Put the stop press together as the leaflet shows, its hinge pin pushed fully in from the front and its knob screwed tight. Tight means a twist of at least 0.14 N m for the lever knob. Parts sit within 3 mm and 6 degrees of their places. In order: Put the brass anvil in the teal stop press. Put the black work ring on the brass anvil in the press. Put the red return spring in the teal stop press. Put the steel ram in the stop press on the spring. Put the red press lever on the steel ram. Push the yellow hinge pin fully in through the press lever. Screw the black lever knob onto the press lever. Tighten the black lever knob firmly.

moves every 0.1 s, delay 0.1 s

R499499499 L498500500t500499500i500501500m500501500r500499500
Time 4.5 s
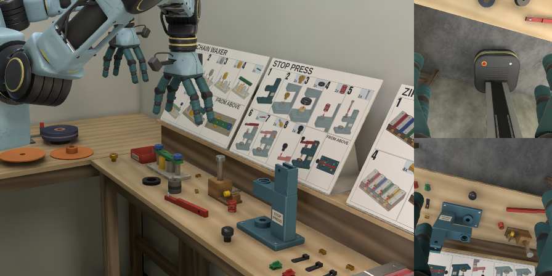C516 R489577573500600500428500569112t519434631i519566631m481566631r481434631e474505500 L445574674500600500572500431112t519566631i519434631m481434631r481566631e370532663

L498502502501500499500t500488500i500512500m500512500r500488500
L497505506
L494513513503499497500t500489500i500511500m500511500r500489500
R498500500 L491521522506499495500t500489500i500511500m500511500r500489500
L489529531508499493500t500489500i500511500m500511500r500489500
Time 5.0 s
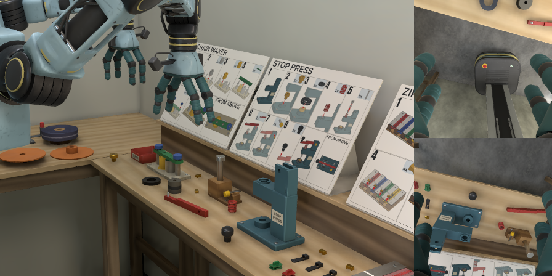C516 R490577573500600500428500569112t519434631i519566631m481566631r481434631e474505500 L444577677501600502572500431090t519553631i519446631m481446631r481554631e369532663

L487535538510498491500t500489500i500511500m500511500r500489500
L486539542510498491500t500489500i500511500m500511500r500489500
L485540543511498490500t500489500i500511500m500511500r500489500
L485541543511498490500t500489500i500511500m500511500r500489500
L485541543511498490500t500495500i500512500m500512500r500488500
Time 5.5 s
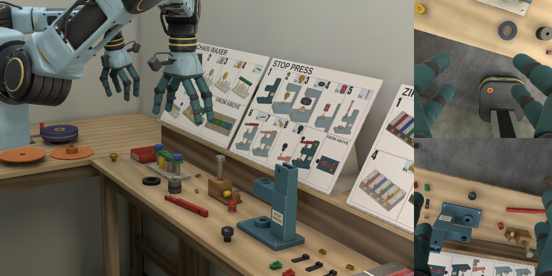C516 R489577573500600500428500569112t519434631i519566631m481566631r481434631e474505500 L440592693513598515574501433056t519535631i519462632m481462632r481538632e358539668

L486541543511498490500t500495500i500505500m500505500r500495500
L486541543512499490500t500496500i500505500m500505500r500495500
L486541543512499490500t500490498i500512497m500512497r500488497
L485541543512499490500t500498499i500504499m500504499r500496499
L485541543512498490500t500501500i500499500m500499500r500501500
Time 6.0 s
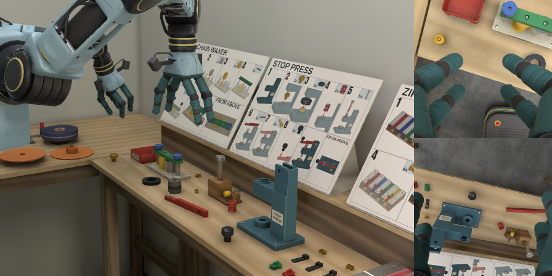C516 R489577573500600500428500569112t519434631i519566631m481566631r481434631e474505500 L435608711525592530576501435033t519525631i519475631m481475631r481525631e349547671

L485541543512498490500i500496501m500496501r500504501
L486541543512498489500
L486541544512498489500
L486541542511498490500
L487540539510498491500
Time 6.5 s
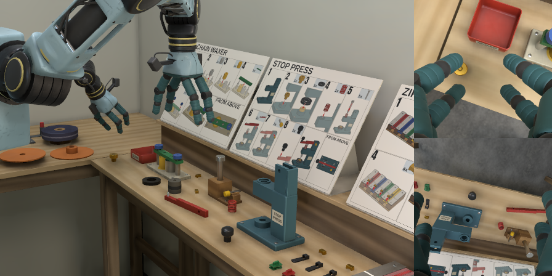C516 R489577573500600500428500569112t519434631i519566631m481566631r481434631e474505500 L429625730536582545578500437039t519527631i519473631m481473631r481527631e344556671

L489537531509499493500
L492533523507499494500
L495526514
L497518507
L499510502
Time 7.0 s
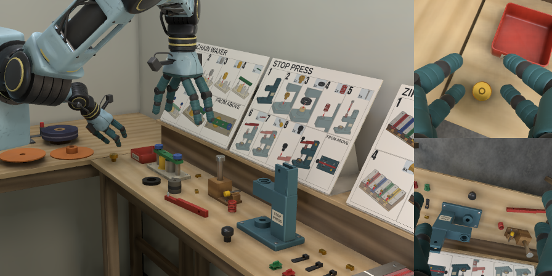C516 R489577573500600500428500569112t519434631i519566631m481566631r481434631e474505500 L426639741542574553578500438039t519527631i519473631m481473631r481527631e347565669

hold
hold
hold
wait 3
L499498498
hold
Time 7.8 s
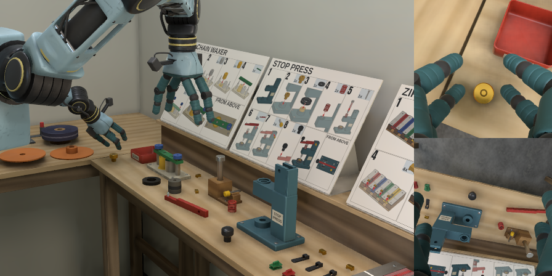C516 R489577573500600500428500569112t519434631i519566631m481566631r481434631e474505500 L426641741542573553579500438039t519527631i519473631m481473631r481527631e349567669

L499498498
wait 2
L499502499t500499500i500502500m500502500r500498500
L499506499501500499500t500495499i500507498m500507498r500493498
L500512499t500499500i500501500m500501500r500499500
L500517499t500497499i500505499m500505499r500495499
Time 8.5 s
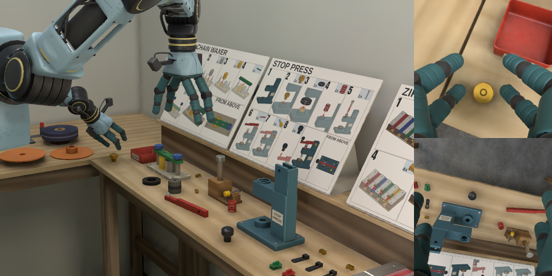C516 R489577573500600500428500569112t519434631i519566631m481566631r481434631e474505500 L426642741542573553579500438035t519526631i519475631m481475631r481526631e349567669

L500519498t500501501i500499501m500499501r500501501
L499518498
L499513498
L499509499
hold
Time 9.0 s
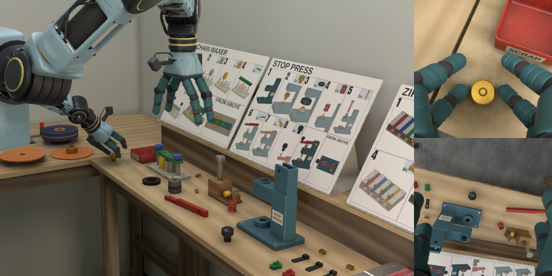C516 R489577573500600500428500569112t519434631i519566631m481566631r481434631e474505500 L426649741543573554579500438034t519525632i519476631m481476631r481524631e352571667

hold
hold
Lt500493500i500506500m500506500r500494500
Lt500487500i500513500m500513500r500488500
Lt500487500r500487500
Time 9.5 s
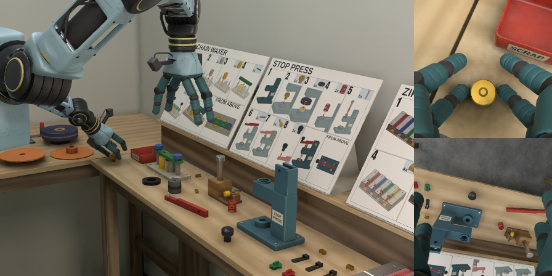C516 R489577573500600500428500569112t519434631i519566631m481566631r481434631e474505500 L426650741543573554579500438028t519522632i519478631m481478631r481522631e353572667

Lt500498498i500503498m500504498r500496498
Lt500500498i500504497m500508496r500491496
Lt500498497i500507496m500513494r500487494
Li500507497
hold
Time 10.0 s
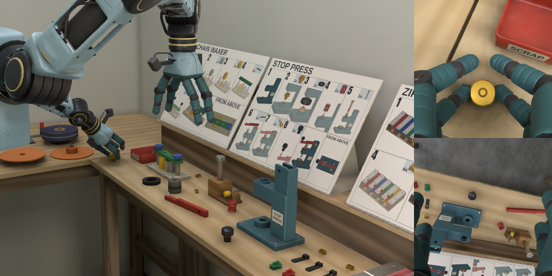C516 R489577573500600500428500569112t519434631i519566631m481566631r481434631e474505500 L426650741543573554579500438007t519513629i519490628m481481631r481519631e353572667

Li500501499
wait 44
L499497498
L499493498
L499486498e497490505
L499481498
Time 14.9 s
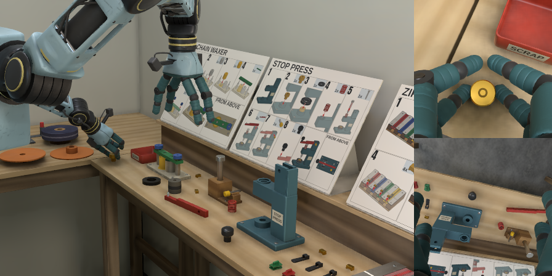C516 R489577573500600500428500569112t519434631i519566631m481566631r481434631e474505500 L426650741542573554579500438003t519512628i519492627m481481631r481519631e353572667

L499479499
L498482499
L499488498
hold
hold
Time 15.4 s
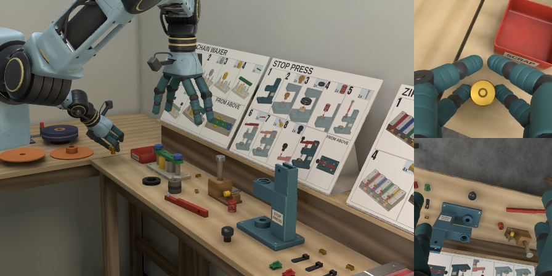C516 R489577573500600500428500569112t519434631i519566631m481566631r481434631e474505500 L426643741543573554579500438003t519512628i519492627m481481631r481519631e349567669

hold
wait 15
L496495497
L491489494
L483478489
L475468484
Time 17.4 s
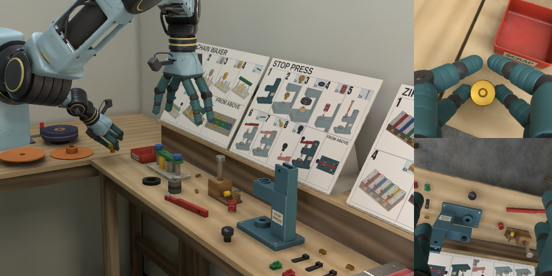C516 R489577573500600500428500569112t519434631i519566631m481566631r481434631e474505500 L425642741542573554579500438003t519512628i519492627m481481631r481519631e348566669

L467458479
L461451475
L458447473
L458446472
L461450474
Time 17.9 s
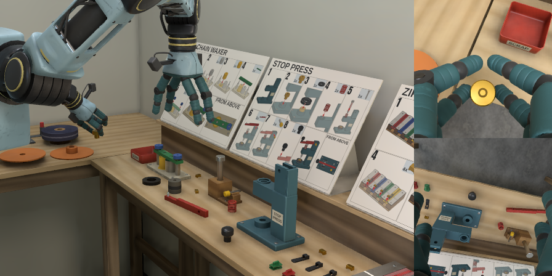C516 R489577573500600500428500569112t519434631i519566631m481566631r481434631e474505500 L412626733543572554579500438003t519512628i519492627m481481631r481519631e326557669

L466455478
L474466483
L482476488
L490487493
L495493496
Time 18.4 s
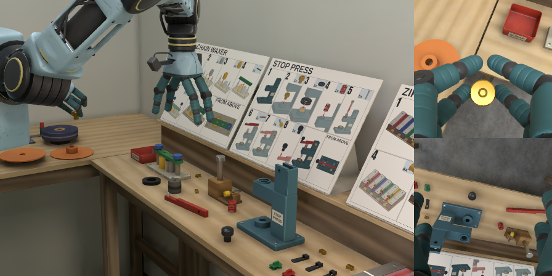C516 R489577573500600500428500569112t519434631i519566631m481566631r481434631e474505500 L399609724543572554579500438003t519512628i519492627m481481631r481519631e308552663

hold
hold
hold
hold
hold
B503498497
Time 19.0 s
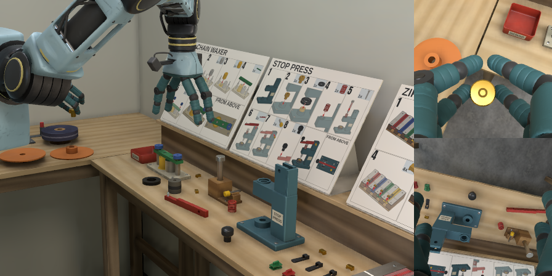C516 R489577573500600500428500569112t519434631i519566631m481566631r481434631e474505500 L398608724543573554579500438003t519512628i519492627m481481631r481519631e307551662

B512493491
B524485482
B535478473
B543472465
B549467460
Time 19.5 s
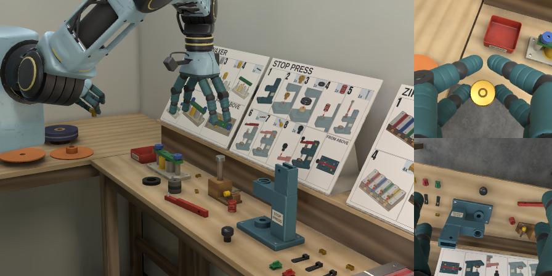C516 R502576569500600500432500573112t519434631i519566631m481566631r481434631e481505498 L420607725546572551575499434003t519512628i519492627m481481631r481519631e322551668

B552465458
B553465459
B550468461
B544472465
B535477472
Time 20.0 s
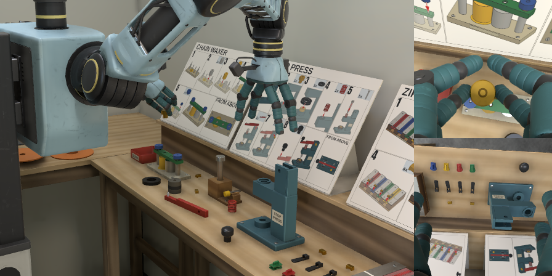C516 R535577556500600500443500582112t519434631i519566631m481566631r481434631e503505488 L477608722552573544565500424003t519512628i519492627m481481631r481519631e370551679

B524484480
L496498499 B512492490
hold
hold
hold
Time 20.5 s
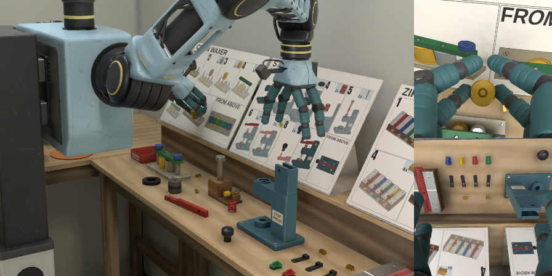C516 R545577550500600500447500585112t519434631i519566631m481566631r481434631e511505482 L494607718555573542561500421003t519512628i519492627m481481631r481519631e390551682

hold
hold
hold
R499499498
hold
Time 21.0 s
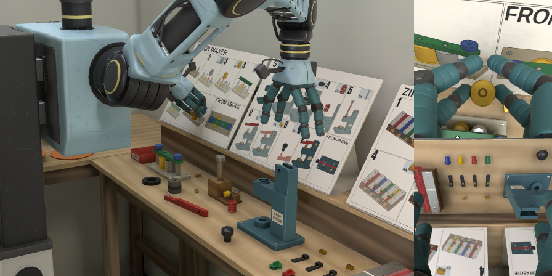C516 R545577550500600500447500585112t519434631i519566631m481566631r481434631e512505483 L495608719554573542561500421003t519512628i519492627m481481631r481519631e390551682

hold
hold
hold
hold
hold
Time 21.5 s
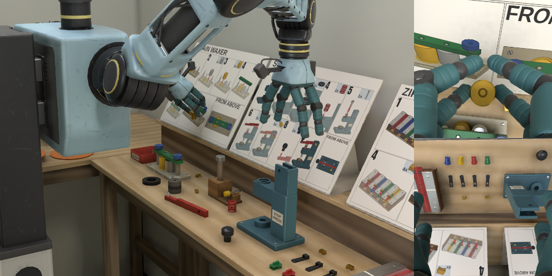C516 R545577551500600500447500585112t519434631i519566631m481566631r481434631e512505483 L494608719555573542561500421003t519512628i519492627m481481631r481519631e390551682

hold
hold
hold
hold
hold
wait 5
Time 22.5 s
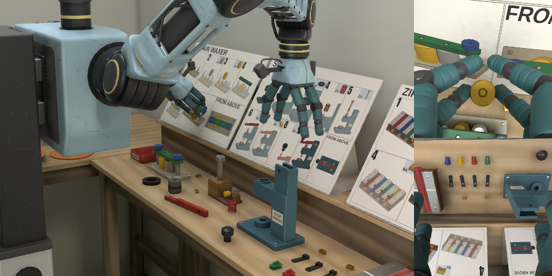C516 R545577550500600500447500585112t519434631i519566631m481566631r481434631e512505483 L494608719555573542561500421003t519512628i519492627m481481631r481519631e390551682

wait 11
L500499498
L501499492500503500500t500501500i500499501m500511496r500489496
L504500483500507500500t500502500i500498501m500510496r500490496
L508500468500514500500t500502501i500497501m500509497r500491497
L513500453500520500500t500502501m500508497r500492497
L517500439500527500500i500498501
L521501429500531500500
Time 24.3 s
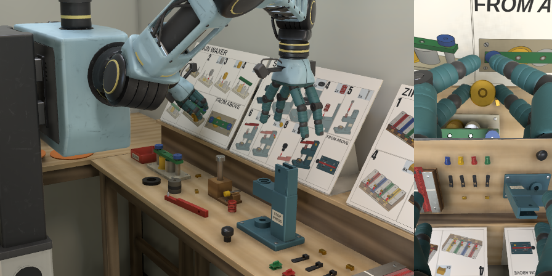C516 R545577551500600500447500585112t519434631i519566631m481566631r481434631e512505483 L497608710559573535551500414008t519514629i519490628m481481631r481519631e390552682

L522502423500534500500
L523502421500535500500i500499500m500508498r500493498
L523502421499535500500e524500505
L523501422499535500500i500499500e530500505
L523501422499535500500t500501500e535500505
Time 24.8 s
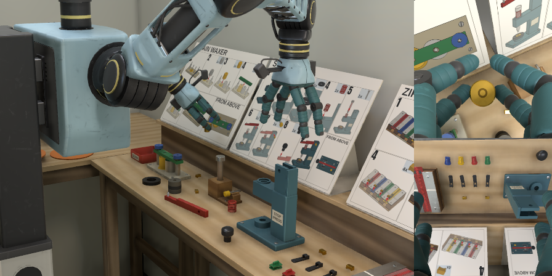C516 R545577550500600500447500585112t519434631i519566631m481566631r481434631e512505483 L506609680568573506508501400010t519514629i519488629m481480631r481519631e394552683

L523503423500535500500e540502504
L522508426500534500500m500507498e545504502
L521516429500534500500e550507499
L520528434499534500500e552513496
L519539438499534500500
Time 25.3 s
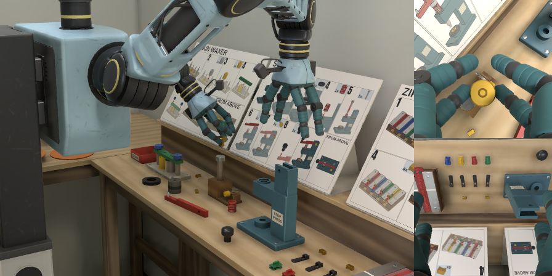C516 R545577550500600500447500585112t519434631i519566631m481566631r481434631e512504483 L516612649563573474461500408011t519515629i519488629m481480631r481519631e410553684

L518548442499534500500
L518552445500533499500
L517549449500529499500
L516543453500523499500
L516532458500516499500
